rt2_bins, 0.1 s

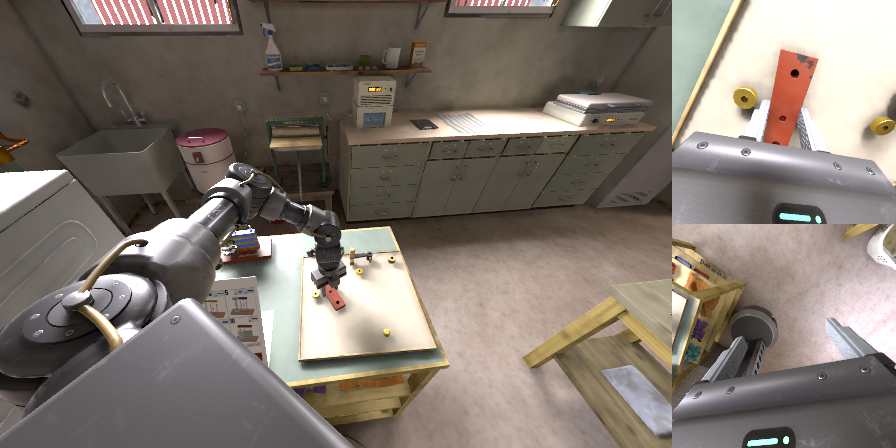R 450 -468 1202, 0 0 -100, 0 -100 0, 110. L 486 334 821, 0 0 -100, 92 -40 0, 39. Base. Head 35 41. Camera 119 48 1544, 61 43 -66, 57 -82 0

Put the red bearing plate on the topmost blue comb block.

0 128 128 128 128 128 128 0 128 128 128 128 128 128 255 128 128 128 128 128
